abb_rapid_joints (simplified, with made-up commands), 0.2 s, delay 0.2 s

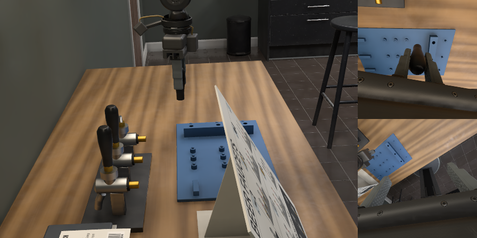R joints 150 -9 -131 96 -30 54 -158, 456 20 511, 0 0 -100, 0 -100 0, 110. L joints 91 41 -111 109 -70 -6 167, 473 290 177, 0 -1 -100, 17 -99 1, 26. Torso joints 905. Camera 67 1291 552, 35 -85 -40, -93 -36 -5
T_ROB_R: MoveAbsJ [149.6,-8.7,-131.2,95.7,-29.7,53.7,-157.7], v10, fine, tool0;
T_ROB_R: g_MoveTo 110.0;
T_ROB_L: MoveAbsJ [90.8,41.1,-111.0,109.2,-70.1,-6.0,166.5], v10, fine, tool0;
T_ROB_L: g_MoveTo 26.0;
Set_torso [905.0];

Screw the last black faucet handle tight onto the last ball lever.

T_ROB_R: MoveAbsJ [149.6,-8.7,-131.1,95.5,-30.1,53.9,-157.9], v10, fine, tool0;
T_ROB_L: MoveAbsJ [94.1,45.7,-111.7,93.2,-70.8,2.1,164.0], v400, fine, tool0;
T_ROB_L: g_MoveTo 0.5;
Set_torso [903.9];
